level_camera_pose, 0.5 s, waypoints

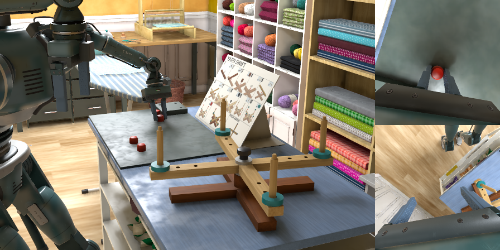R -231 274 968, 0 100 0, 17 0 99, 110. L -108 611 1865, 16 94 -31, -89 0 -45, 30. Base. Camera 634, 0 33 95, 100 0 0
R442569492500600500517500599110 L473653716516594469411500455030 B500500500

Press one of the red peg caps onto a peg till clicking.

L473648716516594469411500455000
